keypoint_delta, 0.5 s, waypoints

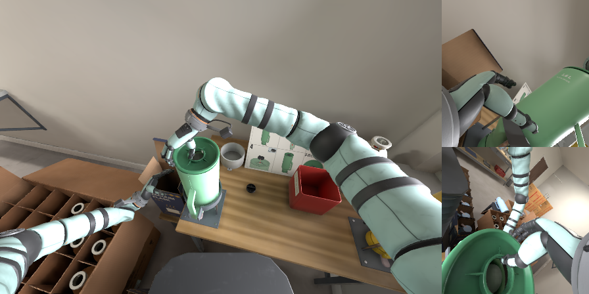R -115 371 278, -12 99 -7, -88 -13 -45, 39, tips 12 12 105, 19 64 105, 3 63 105. L -205 552 307, 95 -31 -5, -3 5 -100, 81, tips 13 11 103, 17 -85 105, 3 -90 105. Base. Head 0 45. Camera 735, 0 75 66, 100 0 0

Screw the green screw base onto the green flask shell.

R503502527483497486513500586t504539485i498474491m500484495 L500500500t500500500i500496499m500500500 B500500500
